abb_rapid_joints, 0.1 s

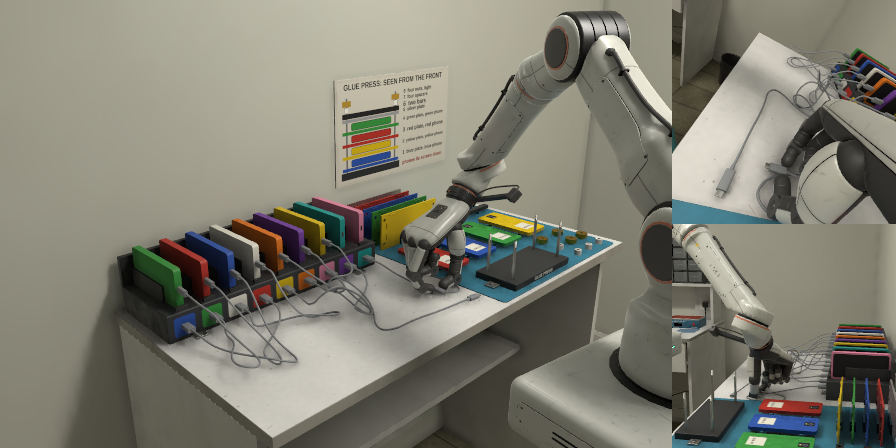R joints 20 47 87 -116 -85 79, 591 -57 -1, -12 7 -99, 6 100 7, 3, tips 24 49 154, 25 85 157, 9 62 98, -14 57 85, -31 55 77. Torso joints 518. Base. Camera -288 748 572, 79 -51 -34, -55 -84 -2
MoveAbsJ [20.1,47.0,86.6,-116.3,-84.9,79.0], vmax, fine, tool0;
g_MoveTo 2.8;
Set_thumb [24.5,49.2,154.2];
Set_index [25.3,84.8,156.8];
Set_middle [9.3,61.9,98.0];
Set_ring [-13.8,56.6,85.3];
Set_little [-30.5,55.2,77.0];
Set_torso [518.3];
Set_base [0.0,0.0,0.0];

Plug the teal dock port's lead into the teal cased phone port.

MoveAbsJ [20.1,47.0,86.6,-116.3,-84.9,79.1], vmax, fine, tool0;
g_MoveTo 2.7;
Set_thumb [24.5,48.6,154.2];
Set_index [25.2,84.1,156.7];
Set_middle [8.8,61.5,103.4];
Set_ring [-14.2,57.5,92.2];
Set_little [-30.1,55.6,82.1];
Set_base [0.1,0.0,0.0];
